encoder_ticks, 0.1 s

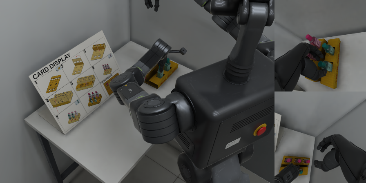R joints 86 14 -51 53 49 -90 24, 655 -142 372, -14 0 -99, 99 6 -14, 33, tips 15 23 125, 24 71 125, 7 71 125, -10 40 66, -22 39 59. L joints 61 -5 -76 58 35 -55 38, 553 -143 90, 1 -1 -100, -87 49 -2, 33, tips 14 -22 124, 24 -71 125, 6 -70 125, -10 -40 66, -21 -39 60. Torso joints 381. Base. Camera -394 504 1074, 62 -33 -71, -47 -88 0
3028,2208,1469,2653,2605,1020,2324,33,15,23,125,24,71,125,7,71,125,-10,40,66,-22,39,59,2744,1995,1183,2707,2446,1420,2482,33,14,-22,124,24,-71,125,6,-70,125,-10,-40,66,-21,-39,60,381,0,0,2048

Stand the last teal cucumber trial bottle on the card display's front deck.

3027,2208,1469,2654,2605,1020,2325,33,15,23,124,23,72,125,7,71,125,-10,40,66,-21,39,59,2771,2005,1162,2729,2473,1408,2499,36,15,-20,124,24,-73,125,6,-73,125,-10,-41,66,-21,-39,59,382,0,0,2048
